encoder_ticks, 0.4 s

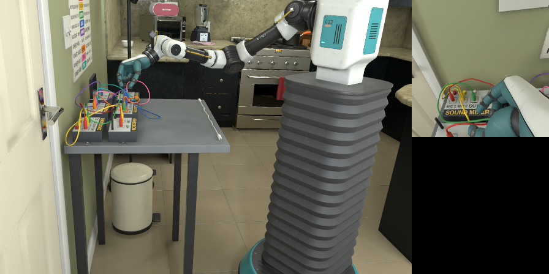R joints 18 49 84 44 -50 60, 573 -527 1031, 51 43 -74, 65 -76 0, 10, tips 15 29 125, 15 64 125, 6 43 74, -10 41 66, -21 39 60. Torso joints 415. Base. Camera 1304 670 1338, -65 -67 -34, -73 68 6
2256,2602,3006,2548,1475,2731,10,15,29,125,15,64,125,6,43,74,-10,41,66,-21,39,60,415,0,0,2048

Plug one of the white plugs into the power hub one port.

2271,2593,2984,2553,1474,2713,10,15,29,125,15,64,125,6,43,75,-10,41,66,-21,39,60,415,-64,43,2047
